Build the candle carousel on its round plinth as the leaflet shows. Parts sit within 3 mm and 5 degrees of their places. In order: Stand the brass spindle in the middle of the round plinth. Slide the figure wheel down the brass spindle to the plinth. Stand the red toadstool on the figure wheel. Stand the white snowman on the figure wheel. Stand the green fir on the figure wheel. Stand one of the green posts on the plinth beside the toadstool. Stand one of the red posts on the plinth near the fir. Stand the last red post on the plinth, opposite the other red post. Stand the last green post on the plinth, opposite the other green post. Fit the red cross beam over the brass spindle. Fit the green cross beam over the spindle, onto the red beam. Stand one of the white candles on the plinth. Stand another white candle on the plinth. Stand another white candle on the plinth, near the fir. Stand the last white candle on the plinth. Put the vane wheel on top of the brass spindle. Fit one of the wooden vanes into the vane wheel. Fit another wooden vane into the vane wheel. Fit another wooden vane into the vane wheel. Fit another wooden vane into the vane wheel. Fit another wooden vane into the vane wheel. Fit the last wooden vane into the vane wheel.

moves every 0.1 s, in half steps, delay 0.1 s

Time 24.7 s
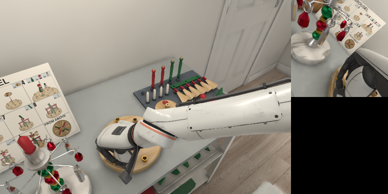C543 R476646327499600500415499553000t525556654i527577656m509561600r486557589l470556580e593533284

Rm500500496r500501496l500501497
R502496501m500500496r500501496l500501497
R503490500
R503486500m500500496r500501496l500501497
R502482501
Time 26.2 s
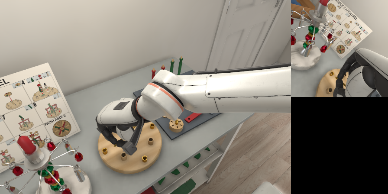C543 R480623333499600500415499553000t524557655i526577657m509564589r486560580l469559572e604532281

R520452532
R522456534
R522458536
R523460538
R523460538
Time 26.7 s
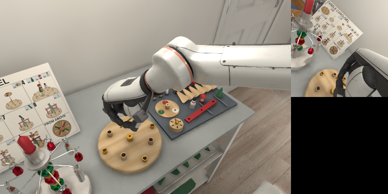C543 R485611342499600500415499553000t524557655i526577657m509564589r486560580l469559572e606532279

R525464536
R523466535
R522466534
R520468532
R518474528
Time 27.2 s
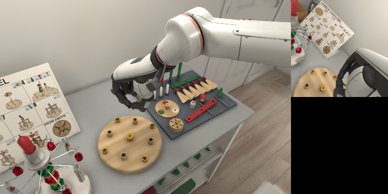C543 R491602352499600500415499553000t524557655i526577657m509564589r486560580l469559572e607532279

R515480523
R513484519
R511486515
R508490512
R506494508
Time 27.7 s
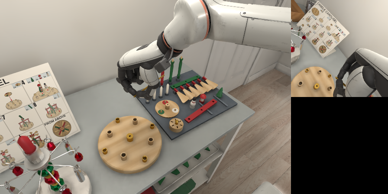C543 R494597357499600500415499553000t524557655i526577657m509564589r486560580l469559572e606532279

R505498504
hold
hold
R500498500496500502500
R500498500491500505500
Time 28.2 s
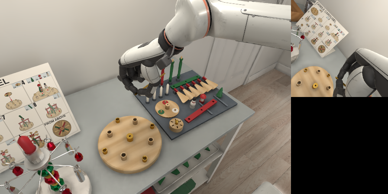C543 R494597358499600500415499553000t524557655i526577657m509564589r486560580l469559572e606532280

R499498502488500508500
R497498500485500511500
R496500499480500512500
R494502501476500514500
R493502502473500517500
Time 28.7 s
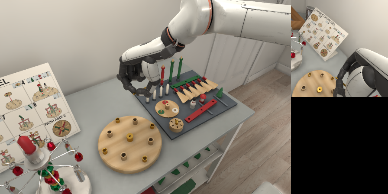C543 R493597357490598484415500553000t524557655i526577657m509564589r486560580l469559572e603532282

R494500501472502518500
R493500499472502518500
R493502499472500518500
R493504499472500518500
R493502499473500517500
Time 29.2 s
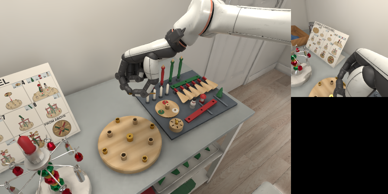C543 R489597356474588460415500553000t524557655i526577657m509564589r486560580l469559572e599533288

R493502499470500517500
R493504499470500517500
R493506499470502517500
R491504498472502518500
R491504498472500518500
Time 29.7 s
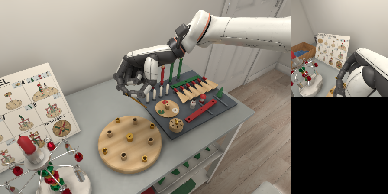C543 R486597355461568438415501553000t524557655i526577657m509564589r486560580l469559572e595534296

R493504496472500518500
R493506496470500517500
R491506495470500517500
R490506497473500517500
R493504496476502516500
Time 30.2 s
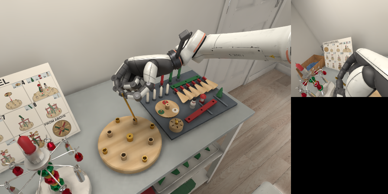C543 R482598353452542423415501553000t524557655i526577657m509564589r486560580l469559572e590537305

R495504496480500512500
R495502496484500510500
R497502497486500507500
R500500497489500507500
R501500498
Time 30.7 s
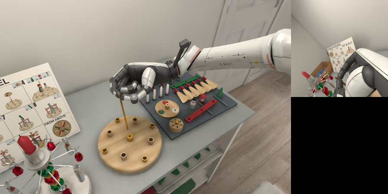C543 R480598352449524417415501553000t524557655i526577657m509564589r486560580l469559572e587539310

hold
hold
hold
hold
R503496497
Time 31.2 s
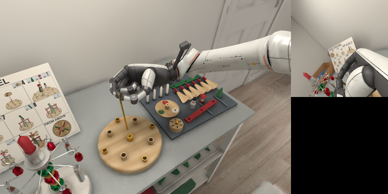C543 R480598352449522417415501553000t524557654i526577657m509564589r486560580l469559572e587539310

R501496496
hold
hold
hold
R509500510492500504500
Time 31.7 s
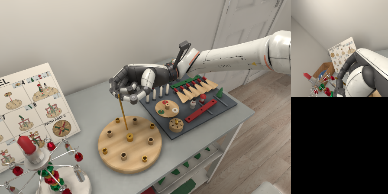C543 R480598352449522417415501553000t524557654i526577657m509564589r486560580l469559572e587539310

R518500523485500506500
R520502529481500507500
R516502524484500507500
R511502515491500505500
R506498502496500502500
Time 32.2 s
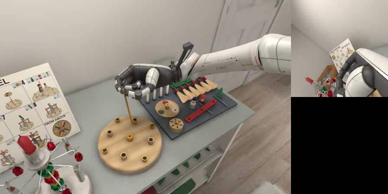C543 R483598358448508415415503553000t525557654i526577657m509564589r486560580l469559572e586542317

hold
hold
R501498496
R501498493
R502498491
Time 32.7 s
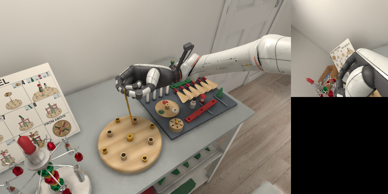C543 R483598357448508415415504553000t525557654i526577657m509564589r486560580l469559572e586542317

R501498490
R499498486
R497500482
R498502480
R498500480
